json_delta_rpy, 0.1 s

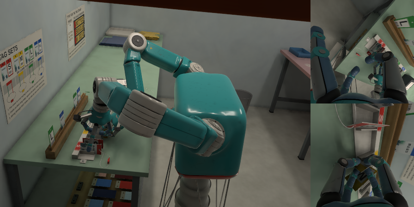R 448 -60 44, 70 -2 -72, 50 -71 50, 17, tips 0 -15 123, 15 0 123, 0 15 123, -14 0 123. L 434 166 185, 20 -17 -96, 98 -1 20, 22, tips 0 18 111, 96 0 109, 0 -18 111, -92 0 112. Base. Camera 224 1045 788, 0 -89 -46, -100 -4 8

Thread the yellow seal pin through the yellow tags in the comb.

{"right": {"grip": 0.20, "middle": {"middle_x": 0.0, "middle_y": -1.0, "middle_z": -0.1}}}
